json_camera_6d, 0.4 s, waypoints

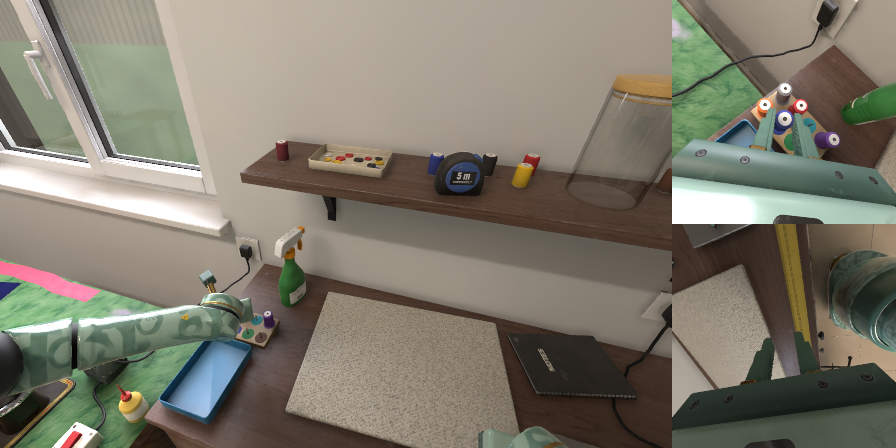R 199 372 416, 6 67 74, -29 72 -63, 29. L -257 219 739, -23 25 94, 94 -19 28, 23. Base. Head 18 34. Camera 1476, 0 -83 -56
{"right": {"position": [0.199, 0.372, 0.416], "rotation": [0.954, 0.178, -0.243, -0.294, 0.718, -0.631], "gripper": 0.029}, "left": {"position": [-0.257, 0.219, 0.739], "rotation": [-0.244, -0.951, 0.189, 0.942, -0.187, 0.278], "gripper": 0.023}, "base": [0.000, 0.000, 0.000], "head": [0.314, 0.594]}

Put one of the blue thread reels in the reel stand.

{"right": {"position": [0.199, 0.372, 0.416], "rotation": [0.954, 0.178, -0.242, -0.294, 0.718, -0.631], "gripper": 0.029}, "left": {"position": [-0.257, 0.226, 0.743], "rotation": [-0.251, -0.950, 0.187, 0.939, -0.192, 0.285], "gripper": 0.017}, "base": [0.000, 0.000, 0.000], "head": [0.314, 0.596]}
